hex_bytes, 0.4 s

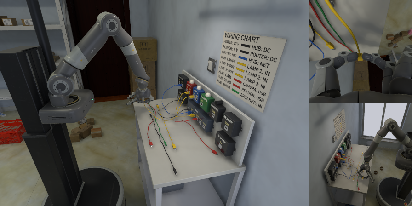R -92 609 1223, -3 86 50, -100 -4 0, 10, tips 0 -19 157, 30 123 158, 0 14 160, -30 123 158. Camera 671, 0 45 89, 100 1 0

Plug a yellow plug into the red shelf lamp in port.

7F67B27D18427FD875FFF800800800800800800800800800800800800
